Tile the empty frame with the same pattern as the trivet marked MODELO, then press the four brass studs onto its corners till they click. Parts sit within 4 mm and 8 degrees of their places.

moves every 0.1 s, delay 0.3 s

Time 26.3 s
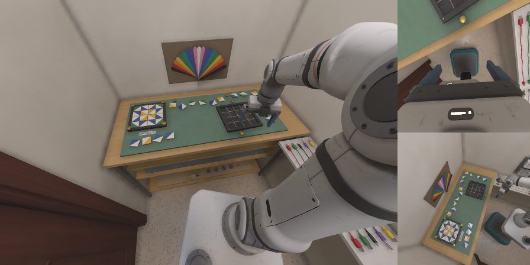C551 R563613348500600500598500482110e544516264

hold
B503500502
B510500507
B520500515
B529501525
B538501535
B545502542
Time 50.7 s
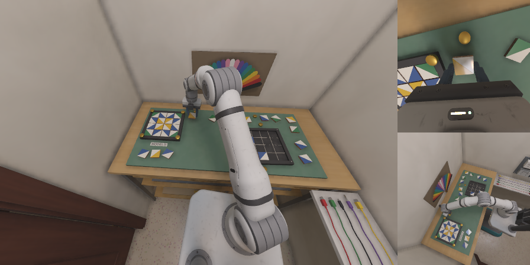C551 R494660411500600500598500480047e518555333

R550497475500498500500
R551500474499498499500
R551500474499497499500
R552499474
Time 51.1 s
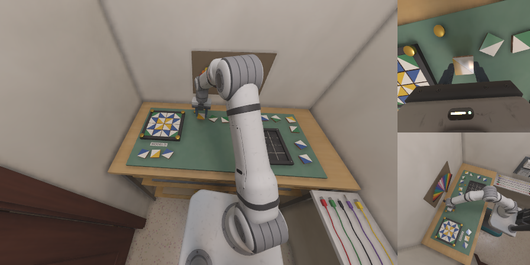C551 R512657402499600501598501483047e528545326

R552499474500498500500
R551499474500498500500
R551500474500497499500
R551500475500497499500
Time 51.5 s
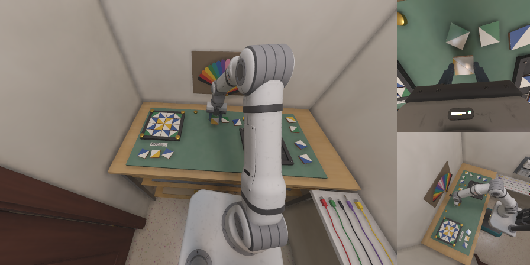C551 R530657392500600500599500485047e535539321

R551500475
R551500474500498500500
R551499474500498500500
R551499474499497499500
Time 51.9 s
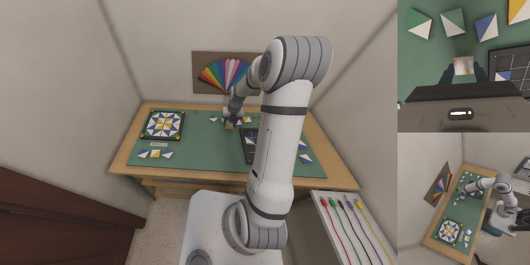C551 R554657380500600500599500489047e547533312

R551500475
R548502476500498499500
R543503479500498500500
R533505483500498500500
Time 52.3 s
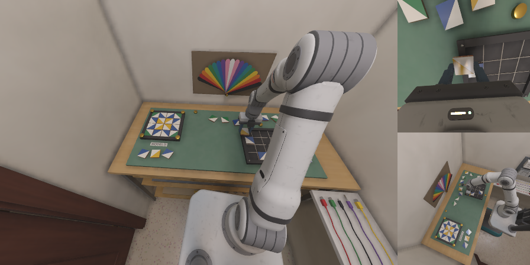C551 R575657369500600500600500493047e557530307

R523508489
R513509494
R506508498
hold
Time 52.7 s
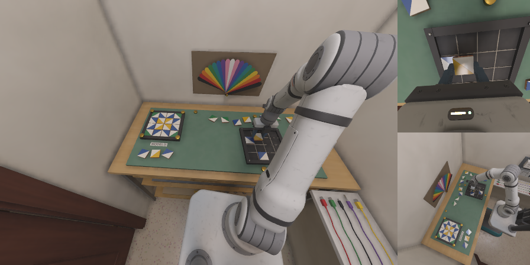C551 R589659362499600500600501495047e563530304

hold
hold
hold
R500500500
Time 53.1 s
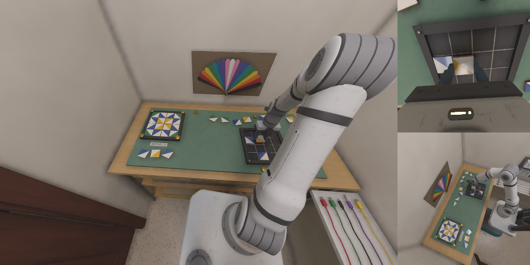C551 R591661361500600500600500495047e565531306

R500501499
R499504499
R499506499
R500507500500499500500
R500506500
R500504500
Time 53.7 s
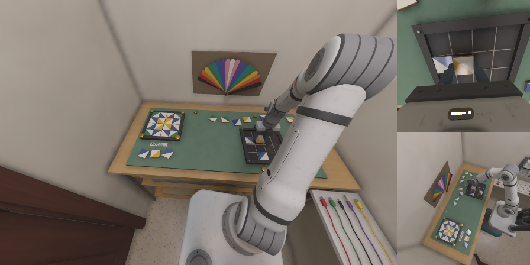C551 R590662361500600500600500495047e565532306

R500502500500500500511
hold
hold
hold
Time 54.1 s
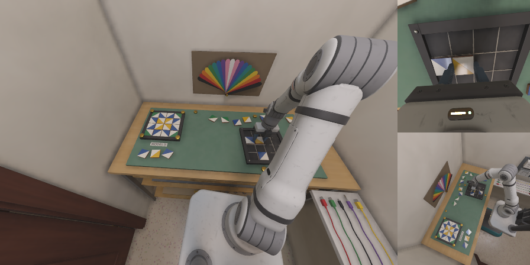C551 R590664361500600500600500496047e565532307

hold
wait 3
R499492501
R497484504
R490480514500498500500
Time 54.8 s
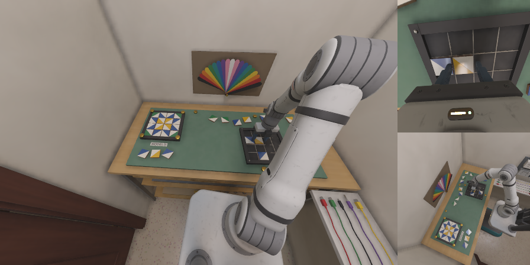C551 R590664361500600500600500496058e565532307

R483482527500496500500
R475489539500494500500
R471496546500493500500
R469499549500493500500
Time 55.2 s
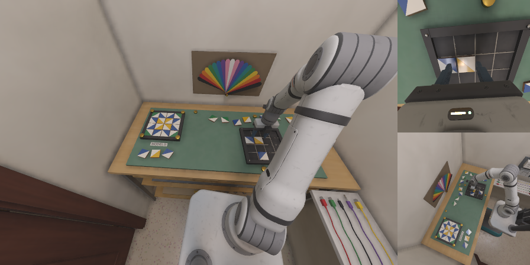C551 R587657367500600500600500499058e562531307

R469500549500493500500
R471503545500494500500
R475506539501495500500
R482508528501496500500
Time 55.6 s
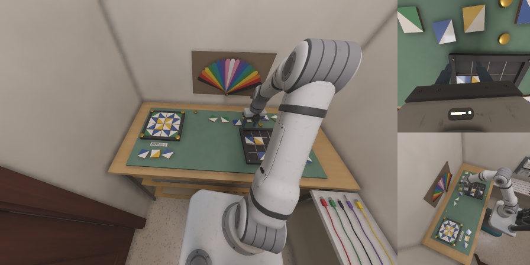C551 R575656387500600500600500509058e557537317

R489507517
R495504508
hold
R500500500500499500500
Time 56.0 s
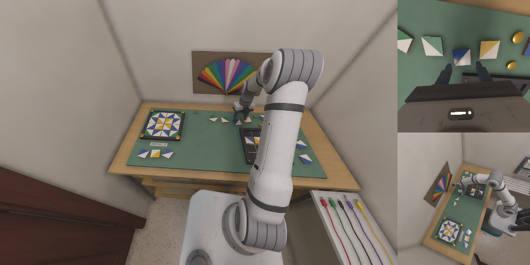C551 R567659399500600500599500514058e554543325

hold
R500500500
R500501500
R500510500500501500500
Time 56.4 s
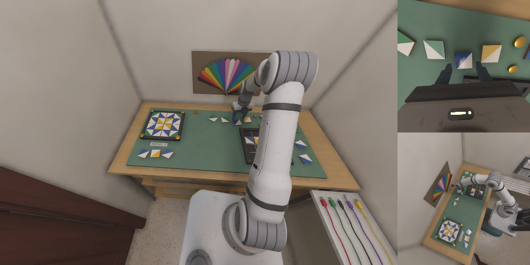C551 R566660400500600500599500515058e553544326

R500519500
R500520500500501500500
R500513500501501500460
R500506499500501500460
R500503500500500500460
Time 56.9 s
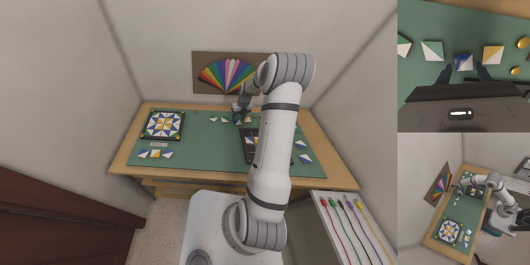C551 R566665400500600500599500514058e554547328

R500501501500500500460
R500500500500500500460
R500500500500500500490
R500500500500500500490
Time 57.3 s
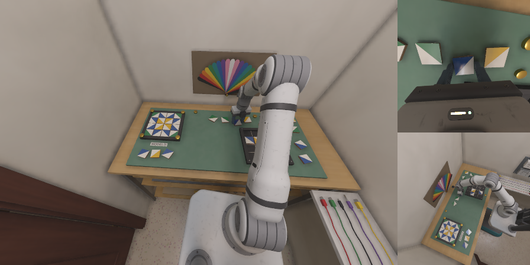C551 R566668400500600500599500513048e554547329

R500500500500500500490
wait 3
R501492500
R502484499
R507478494500501500500
R515479488500502500500
R526482480500503500500
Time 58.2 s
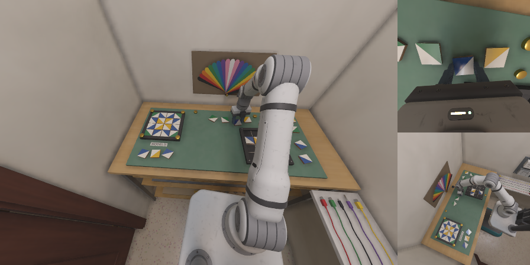C551 R567666400500600500599500513047e554546328

R534486473500503500500
R540492468500504500500
R543497467500504500500
R545500466500505500500
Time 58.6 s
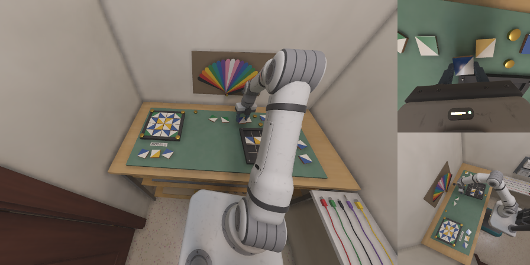C551 R572659395500600500599500511047e556542323

R545500466499505500500
R544499466500505500500
R543500466500504500500
R542501467500504500500
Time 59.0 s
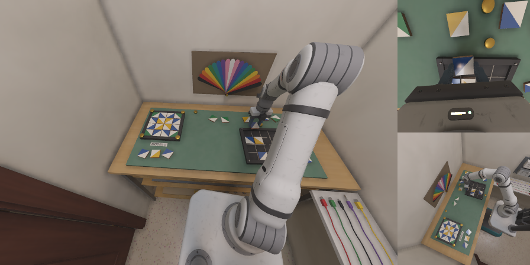C551 R589657382500600501600500505047e564537315

R538503471499504499500
R529506478499503499500
R520509485
R511509491500501500500
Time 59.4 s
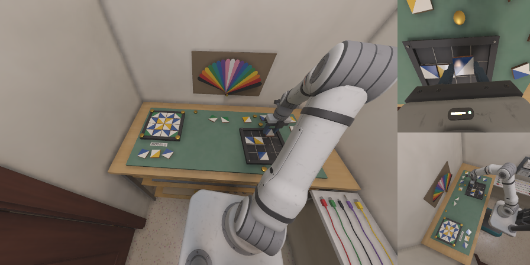C551 R609657366499600501600501498047e574534307

R505508496
hold
hold
R500500500
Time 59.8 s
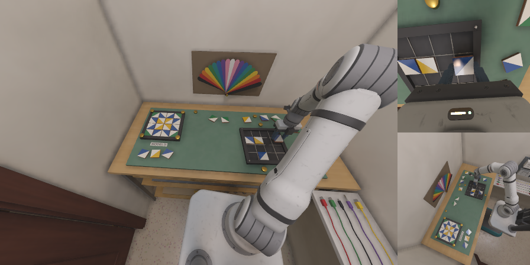C551 R616660360500600500600500495047e577536306

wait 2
R499502500
R498504499
R499507499
R500507500
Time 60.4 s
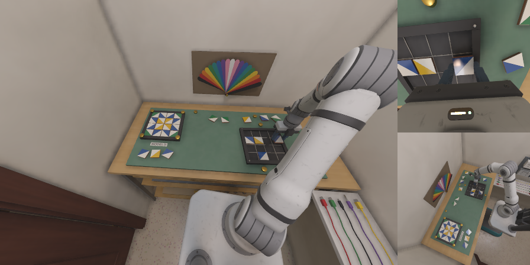C551 R617661360500600500600500495047e578536306

R500505500
R500502500500500500511
hold
R500500500
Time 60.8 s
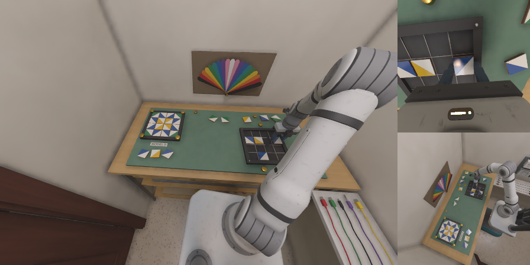C551 R616664360500600500600500495047e578537308

hold
hold
hold
hold
hold
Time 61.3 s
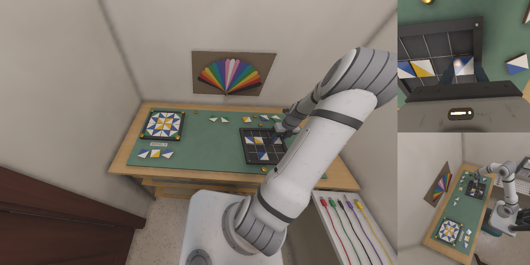C551 R616664360500600500600500495053e578537308

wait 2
R501493501
R505485503
R516480509500501500500
R527482516500502500500
R539490524500502500500
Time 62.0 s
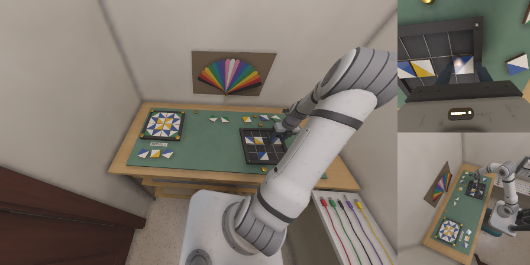C551 R617663360500600500600500495058e578536307

R547496528500503500500
R551500530500503500500
R551501530500503500500
R546503528
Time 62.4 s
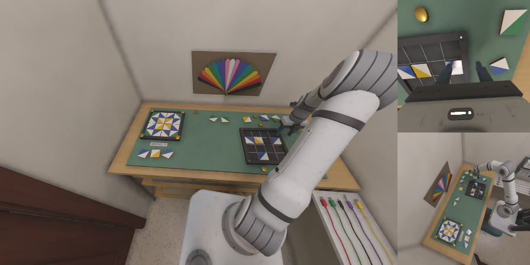C551 R629657368500600500600500493058e584542310

R540505525501502499500
R529507518501502499500
R518507511
R509505505
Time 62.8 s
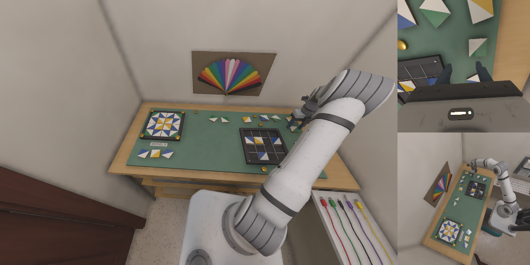C551 R649658379499600500599501490058e595556318

hold
hold
hold
R499510499500501500500
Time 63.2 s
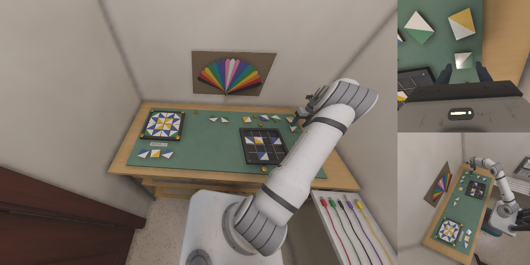C551 R656660383500600500599500488058e598561320

R498519499500502500500
R498520499
R500512500500500500460
R500506500500500500460
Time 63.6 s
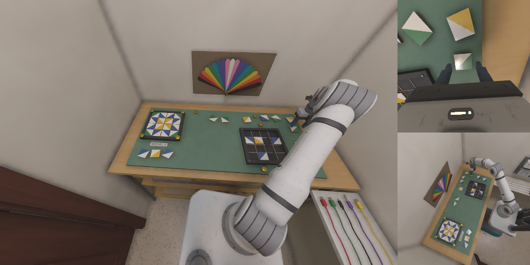C551 R656664383500600500599500487058e599563321

R500503500500500500460
R500501500
R500500500500500500460
R500500500500500500490
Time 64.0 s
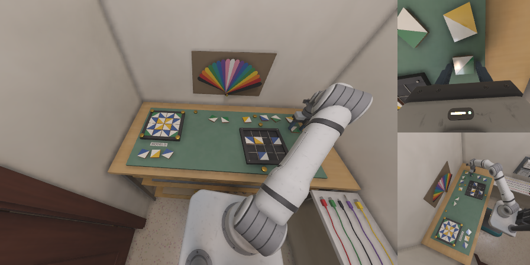C551 R655668383500600500599500486048e600564322

R500500500500500500490
R500500500500500500490
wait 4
R500492500
R499484498
R494478493
R488478485500499500500
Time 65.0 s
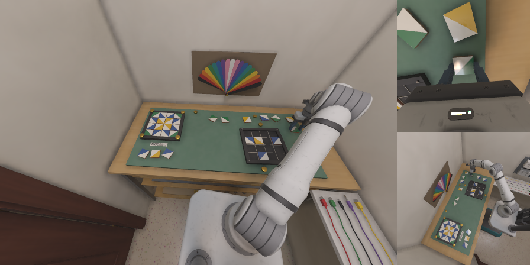C551 R655668383500600500599500486047e600565322

R480481475
R474486466500498500500
R469493459500498500500
R466497457499498501500
